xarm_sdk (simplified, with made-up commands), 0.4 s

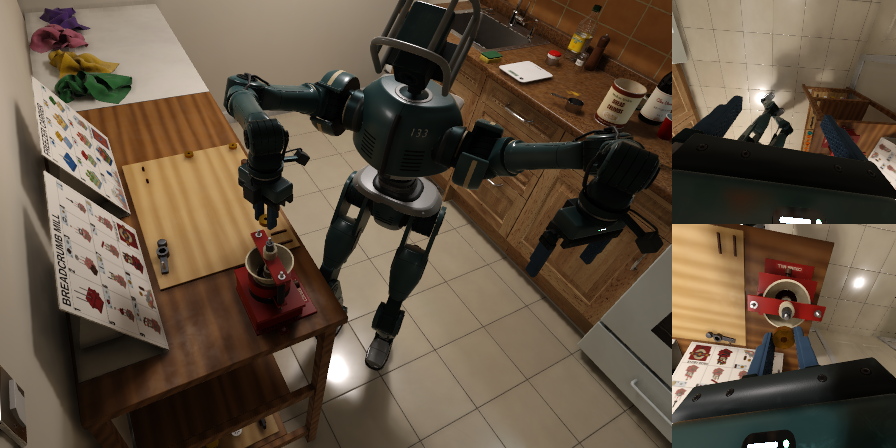R 533 -123 311, 0 0 -100, 22 98 0, 28. L 438 432 433, 0 1 -100, 72 -69 0, 110. Base. Camera 1095 266 989, -66 -27 -71, -47 88 10
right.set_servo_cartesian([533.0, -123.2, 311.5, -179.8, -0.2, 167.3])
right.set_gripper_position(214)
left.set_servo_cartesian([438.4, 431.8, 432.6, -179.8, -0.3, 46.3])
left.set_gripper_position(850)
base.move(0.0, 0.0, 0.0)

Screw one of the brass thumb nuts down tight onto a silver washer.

right.set_servo_cartesian([563.8, -68.9, 328.8, -180.0, -0.1, 199.4])
right.set_gripper_position(0)
left.set_servo_cartesian([437.9, 432.0, 432.8, -179.8, -0.3, 46.3])
